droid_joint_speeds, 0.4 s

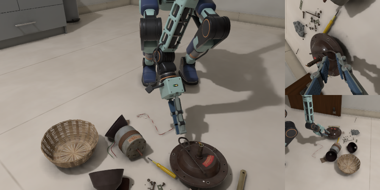R joints 1 106 -16 84 -22 -56 -73, 527 -72 106, 65 15 -75, -73 -17 -66, 22. Torso joints 6. Camera 1139 -259 636, -85 7 -53, 8 100 0

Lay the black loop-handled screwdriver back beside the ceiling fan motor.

[0.02, -0.20, 0.15, 0.11, 0.12, 0.36, 0.26, 0.86, 0.000]
